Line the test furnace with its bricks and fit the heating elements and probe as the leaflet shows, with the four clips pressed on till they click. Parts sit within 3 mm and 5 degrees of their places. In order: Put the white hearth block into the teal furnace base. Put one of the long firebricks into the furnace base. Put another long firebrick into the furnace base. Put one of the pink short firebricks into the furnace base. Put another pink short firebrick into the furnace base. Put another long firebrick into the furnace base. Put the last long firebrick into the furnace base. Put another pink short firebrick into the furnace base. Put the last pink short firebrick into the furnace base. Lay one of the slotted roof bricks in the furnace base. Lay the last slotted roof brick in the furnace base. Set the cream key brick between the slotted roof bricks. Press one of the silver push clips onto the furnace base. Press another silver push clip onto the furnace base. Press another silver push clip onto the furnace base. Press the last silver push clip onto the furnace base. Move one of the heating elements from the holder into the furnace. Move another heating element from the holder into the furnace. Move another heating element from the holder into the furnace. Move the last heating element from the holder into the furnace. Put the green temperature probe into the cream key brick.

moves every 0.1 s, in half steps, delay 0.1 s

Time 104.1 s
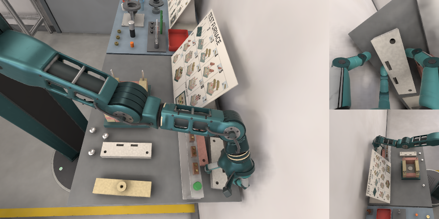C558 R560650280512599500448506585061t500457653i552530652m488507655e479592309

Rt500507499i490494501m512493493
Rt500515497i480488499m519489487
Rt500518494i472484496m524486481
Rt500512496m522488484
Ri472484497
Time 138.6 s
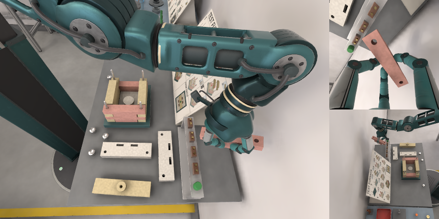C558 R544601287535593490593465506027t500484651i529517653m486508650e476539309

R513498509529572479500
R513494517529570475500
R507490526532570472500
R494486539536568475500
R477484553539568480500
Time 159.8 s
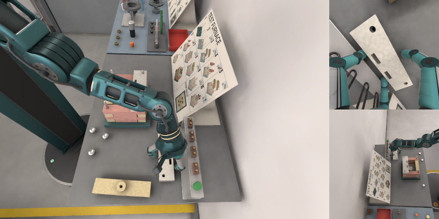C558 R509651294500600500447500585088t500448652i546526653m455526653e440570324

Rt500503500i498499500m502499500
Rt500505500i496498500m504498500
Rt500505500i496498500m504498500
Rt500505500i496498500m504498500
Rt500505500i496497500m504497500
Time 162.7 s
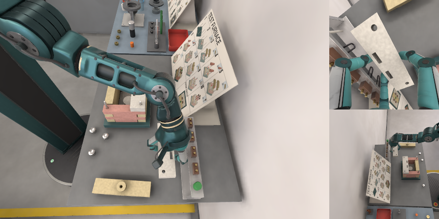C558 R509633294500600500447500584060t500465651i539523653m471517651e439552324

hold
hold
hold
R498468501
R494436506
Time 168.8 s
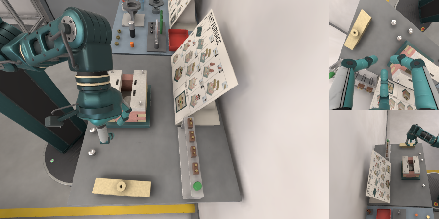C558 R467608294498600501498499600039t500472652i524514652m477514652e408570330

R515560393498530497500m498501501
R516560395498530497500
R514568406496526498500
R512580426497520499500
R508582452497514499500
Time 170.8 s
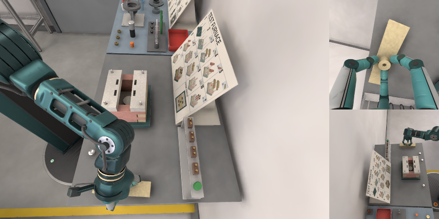C558 R472643266500600500524500597028t500478652i520512653m481511653e423561315

Rt500505500i495497500m505497500
Rt500501499i498499499m501499499
Rt500506497i491495496m508495496
Rt500512494i484491491m515491491
R500496500t500516492i480489488m519489488
R501472502t500515493i481489489m519489489
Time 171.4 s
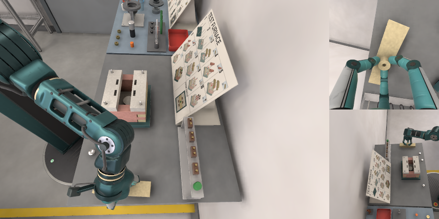C558 R472643266500600500524500597022t500481652i517510652m484509652e423561315

R500442504498498501500
R500412512498492501500
R499394524500486500500
R497390544502474499500
R496396564500464500500
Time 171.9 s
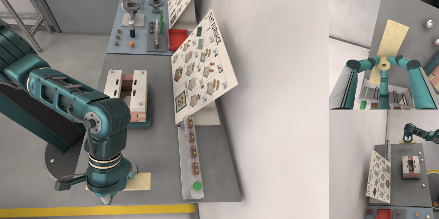C558 R472621271501600500515500599022t500481652i517510652m484509652e416566321

R497412585501452502500
R497430599501442502500
R497450611501434502500
R497464618501430502500
R496474621503428501500
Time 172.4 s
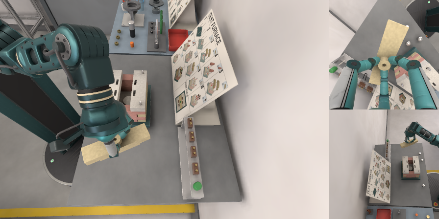C558 R470605296500600499464501593022t500481652i517510652m484509652e406571332

R495480622503428501500
R496482624502428499500
R497482625502428499500
R498482624503428501500
R497486623501428502500
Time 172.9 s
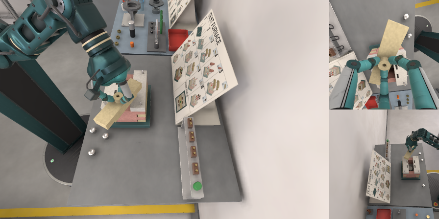C558 R469600324501600499419501559022t500481652i517510652m484509652e397573337

R497508611501434502500
R498534594503444501500
R500550559503466501500
R498552527502484499500
R500534507
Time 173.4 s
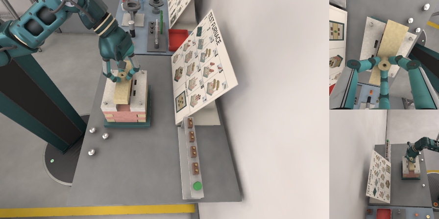C558 R468606347500600499402500518022t500481652i517510652m484509652e392574340

hold
hold
hold
R501502502502502499500
R501506502500504500500i482488489m517489490
R501512502500504500500
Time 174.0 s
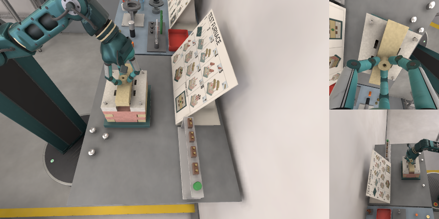C558 R468609347501600500401501517022t500481652i517510652m484509652e389574339

R501516502
R498520501
R500520500
R499520498
R499518498
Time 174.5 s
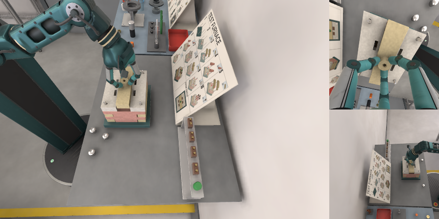C558 R468614347500600500402500519022t500481652i517510652m484509652e388574339

R498518501
R500516500
R500510500
R500504500
hold
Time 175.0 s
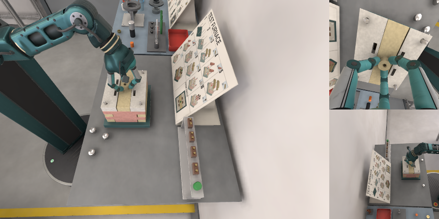C558 R468618347501600500402501519022t500481652i517510652m484509652e387574339

hold
R498500501
R497500499
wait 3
R498502501t500508497i491494496m509494496
Rt500499500i499500500m501500500
Ri501500500m499500500
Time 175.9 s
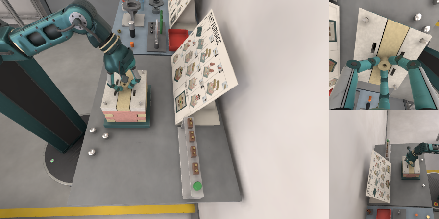C558 R468618347501600500402501519024t500479652i518510653m483510652e387574339

Rt500499500i501501500m499501500
Rt500499500i501501500m498501500
Rt500498500i502501500m498501500
Rt500497500i503502500m497501500
hold
Ri503502500m498501500
hold
R500486500t500499499i502501500
R500458500
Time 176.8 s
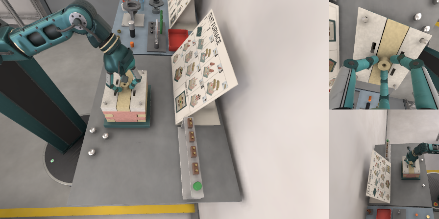C558 R468618347500600500402500519032t500476652i522513652m480512652e387574339

R497426507500502500500i500500501m499501500
R487404520500504500500t500500501i499500500
R469422544500510500500
R451468572501516502500
R438518589499520503500
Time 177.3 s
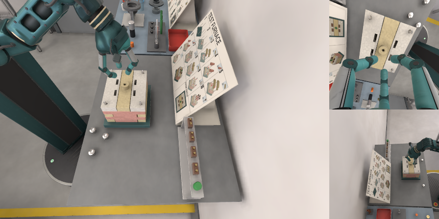C558 R465601352501600500402501522034t500475652i522513652m479512652e390574340

R438552589501520502500
R440570585501520502500
R443576581501520502500
R446580579501518502500
R451588572503516501500
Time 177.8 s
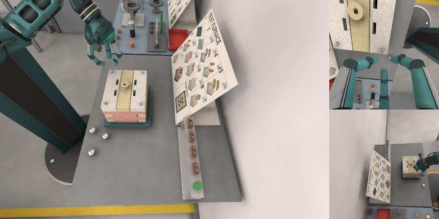C558 R448615375500600500409501540034t500475652i522513652m479512652e385574339

R461596558503514501500
R472604542503510501500
R483596525503506501500
R491576513
R496548505
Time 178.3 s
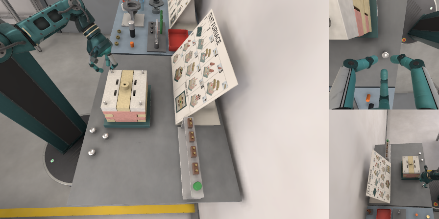C558 R440638387500600500412500548034t500475652i522513652m479512652e387574341

R498522501
R500504500500500500500
hold
hold
R500514500
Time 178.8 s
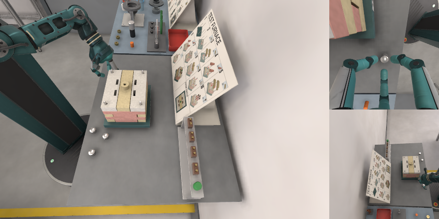C558 R439644387500600500413500549034t500475652i522513652m479512652e387574342

R500528500
R500534500
R500530500
R499518498
R499506498
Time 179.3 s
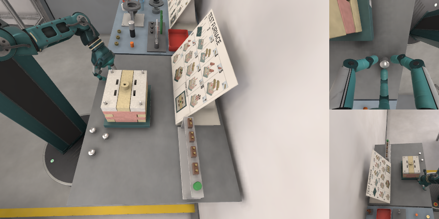C558 R439651387500600500413500549034t500475652i522513652m479512652e388574343

hold
R500500500t500503500i498499500m502499500
Rt500505500i496498500m504498500
Rt500505500
Rt500505500i496498500m504498500
Rt500505500i496498500m504498500
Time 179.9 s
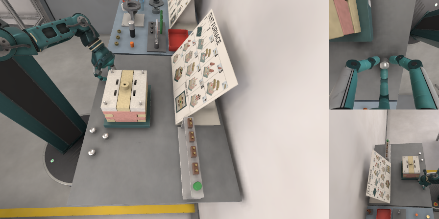C558 R439651387500600500413500549025t500480652i519511652m482510652e388574343

Rt500505500i496498500m504498500
Rt500505500i496498500m504498500
Rt500504498i495497498m505497498
Rt500513493i484491491m516491491
Rt500521487i474485481m526485481
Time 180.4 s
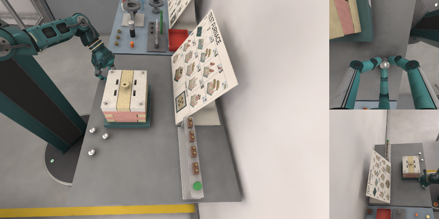C558 R439651387500600500413500549018t500484653i516509653m485509653e388574343

R500496500t500523486i471484479m529483479
R500474500m528484479
R501446497
R503418493
R509400487
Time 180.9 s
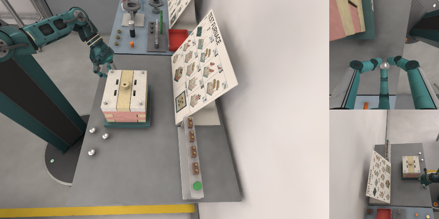C558 R439643387500600501413500549015t500486652i514508651m486508651e387574342

R514392477
R521394465
R531402447498500501500
R539412435
R544428427
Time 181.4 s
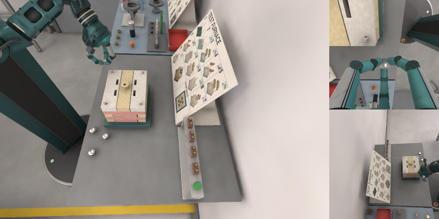C558 R445617378500600501413500549015t500486652i514508651m486508651e385574339

R543444430
R530484450
R516518473
R505526490
hold
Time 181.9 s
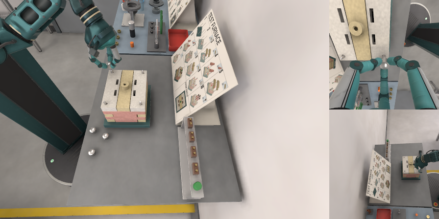C558 R452611365500600500413499549015t500486652i514508651m486508651e385574339

hold
hold
R500508500
R503516501
R500522500
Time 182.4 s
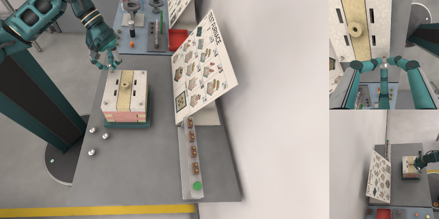C558 R453613365500600500413500549015t500486652i514508651m486508651e385574339

R500520500
R500520500
R500518500
R500518500
R500520500
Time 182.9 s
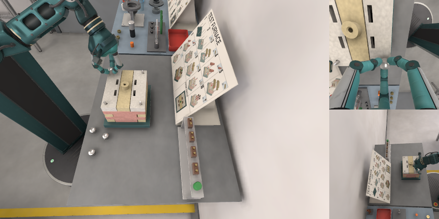C558 R453617365500600500413500549015t500486651i515508651m486508651e384574338

R500520500500500500500
R500516500
R500508500
R500502500
R500494500
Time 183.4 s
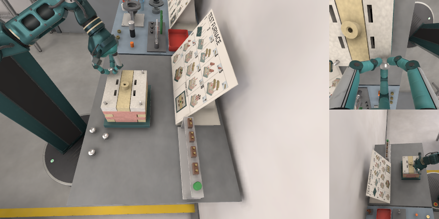C558 R453617365501600500413501549015t500486651i514508651m486508651e384574338

R500490500
R500490500
R500490500
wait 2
Rt500512494i485491491m515491491
Rt500499500i499500500m501500500
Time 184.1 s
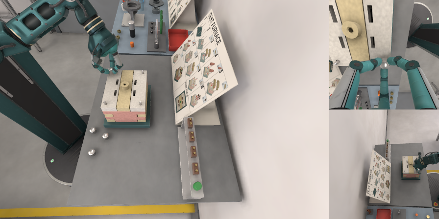C558 R453617365500600500413500549015t500486652i515508652m486508651e384574338

Ri501500500m499500500
Rt500499499i501500499m499501499
Rt500499499i501500499m499501499
Rt500498500i501501500m498501500
Rt500497500i502501500m498501500
Rt500498500m499500500
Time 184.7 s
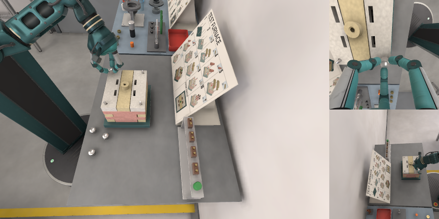C558 R453616365501600500413500549022t500483651i518510652m483510652e384574338

R499486498t500498500
R499458498t500498500m499500500
R493436481500508500500t500495501i503502501m496502501
R482428452500522500500t500495501
R470446419498538501500i502501500
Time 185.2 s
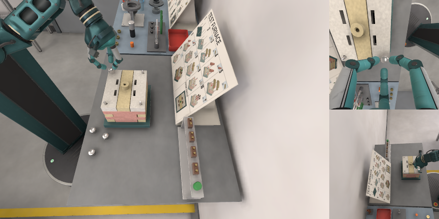C558 R452608364501600500413501550027t500478652i519511652m481511652e385574339

R461480397499548503500
R456510386499552503500
R456530386498554501500
R460548393497552499500
R463568400498546501500
